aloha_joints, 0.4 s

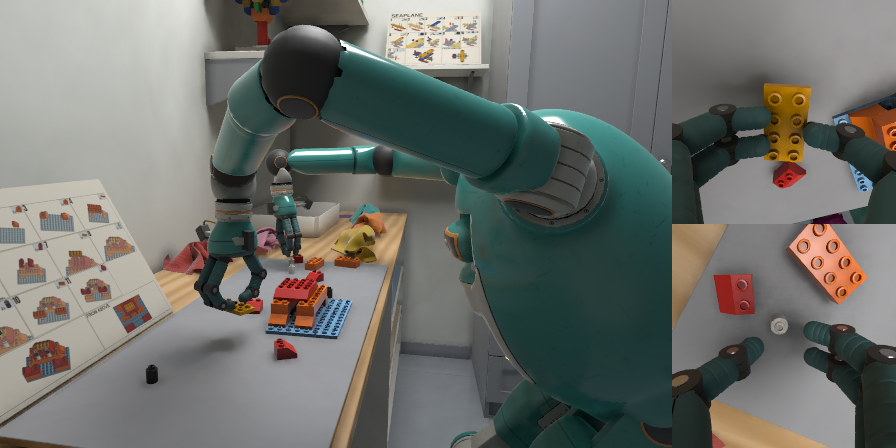R joints 96 74 -64 75 97 -93 -103, 569 -366 57, -12 6 -99, -59 80 12, 31, tips 0 -25 145, 12 23 147, -12 23 147. L joints 133 59 -109 98 -73 67 -58, 536 143 70, 2 1 -100, -47 -88 -2, 22, tips 0 22 130, 12 -17 130, -12 -17 130. Torso joints 365. Base. Camera 259 883 338, 14 -98 -16, -99 -14 1
[2.321, 1.022, -1.899, 1.714, -1.272, 1.173, -1.010, 0.18, 0.000, 0.022, 0.130, 0.012, -0.017, 0.130, -0.012, -0.017, 0.130, 1.667, 1.296, -1.125, 1.316, 1.690, -1.617, -1.804, 0.24, 0.000, -0.025, 0.145, 0.012, 0.023, 0.147, -0.012, 0.023, 0.147, 0.365, 0.000, 0.000, 0.000]

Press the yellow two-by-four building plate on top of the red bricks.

[2.370, 0.861, -1.763, 1.815, -1.269, 1.233, -1.521, 0.06, 0.000, 0.014, 0.126, 0.012, -0.011, 0.128, -0.012, -0.012, 0.128, 1.670, 1.297, -1.124, 1.317, 1.692, -1.620, -1.804, 0.25, 0.000, -0.025, 0.146, 0.012, 0.024, 0.147, -0.012, 0.024, 0.147, 0.364, 0.000, 0.000, 0.000]
